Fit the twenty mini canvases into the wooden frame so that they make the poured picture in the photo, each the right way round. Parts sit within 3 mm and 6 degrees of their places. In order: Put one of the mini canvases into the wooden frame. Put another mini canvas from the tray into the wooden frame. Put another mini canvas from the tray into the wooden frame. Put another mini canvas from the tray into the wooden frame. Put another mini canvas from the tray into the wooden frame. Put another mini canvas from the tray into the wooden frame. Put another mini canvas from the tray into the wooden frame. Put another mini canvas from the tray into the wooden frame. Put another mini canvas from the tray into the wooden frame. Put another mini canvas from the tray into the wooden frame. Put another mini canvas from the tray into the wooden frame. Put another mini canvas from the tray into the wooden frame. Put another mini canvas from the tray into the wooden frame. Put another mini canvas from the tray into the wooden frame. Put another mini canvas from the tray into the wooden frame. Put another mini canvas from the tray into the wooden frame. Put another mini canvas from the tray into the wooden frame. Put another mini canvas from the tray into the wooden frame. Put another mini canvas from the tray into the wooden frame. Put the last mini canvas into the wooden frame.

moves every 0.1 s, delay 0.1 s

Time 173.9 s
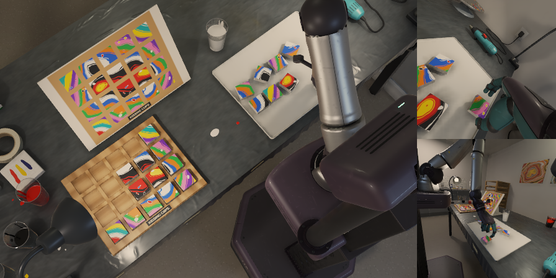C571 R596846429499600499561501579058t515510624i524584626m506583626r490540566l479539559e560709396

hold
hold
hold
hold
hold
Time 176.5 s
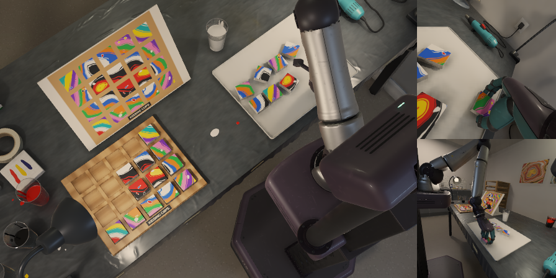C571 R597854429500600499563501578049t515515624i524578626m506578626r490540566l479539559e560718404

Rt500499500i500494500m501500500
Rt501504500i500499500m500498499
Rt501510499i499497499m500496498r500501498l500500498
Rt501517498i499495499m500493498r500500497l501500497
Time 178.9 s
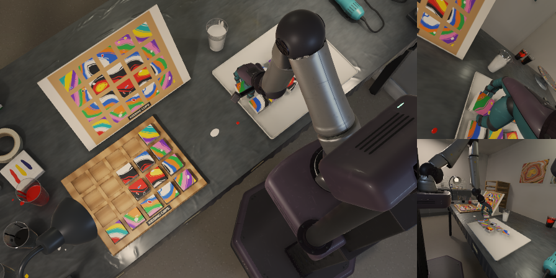C571 R522842417501600500447501585045t515516625i524576626m507576625r490542556l478542551e546704380

R432499476500468501500
R433499474500468501500
R433499472500468501500
R434499470500469501500
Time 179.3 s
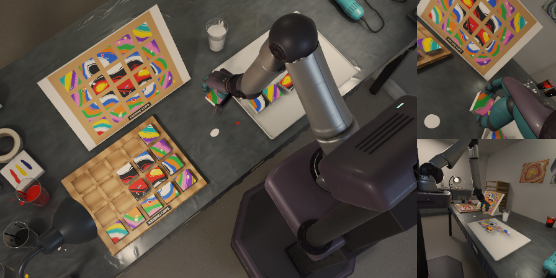C571 R497842407501600500417501556045t515516625i524576626m507576625r490542556l478542551e543705380

R436499467500469501500
R437499465500469501500
R438499463500468500500
R439499462499468500500
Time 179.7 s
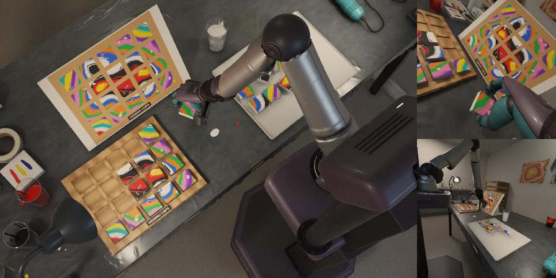C571 R475842395501600501403501522045t515516625i524576626m507576625r490542556l478542551e540710383

R439499461499468501500
R441500462499469501500
R443501463500469501500
R447502466500469501500
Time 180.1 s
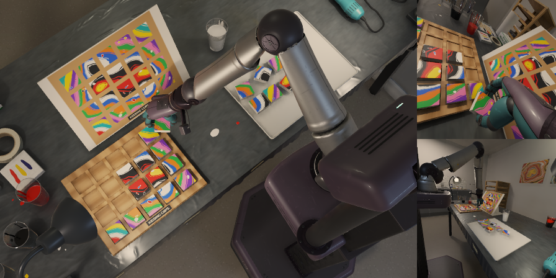C571 R455843382501600501401501486045t515516625i524576626m507576625r490542556l478542551e539721394

R453502470500469501500
R460503475499469501500
R467504479499469501500
R475506484499472501500
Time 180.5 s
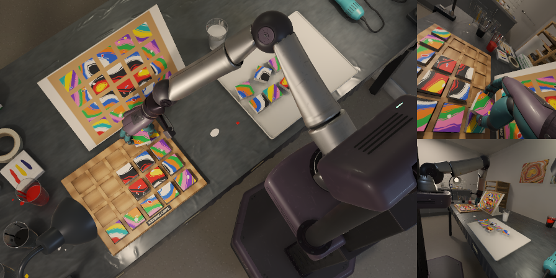C571 R442844373501600501412501452045t515516625i524576626m507576625r490542556l478542551e537742406

R483508489499477501500
R490509492500484501500
R495509495
R499507498
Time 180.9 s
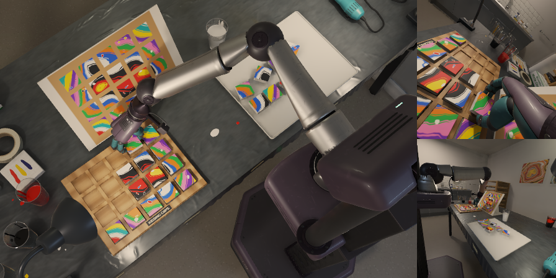C571 R438847371500600501422501437045t515516625i524576626m507576625r490542556l478542551e535756408

R501506500
hold
R501502500
hold
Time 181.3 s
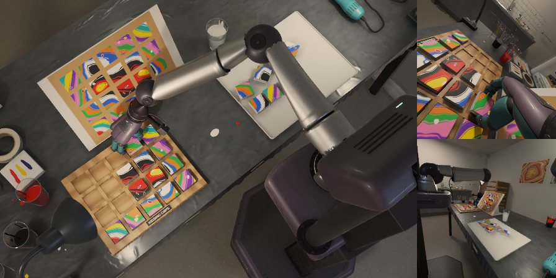C571 R438849371500600501423500437045t515516625i524576626m507576625r490542556l478542551e534757408

R501499499
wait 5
R502498500
hold
hold
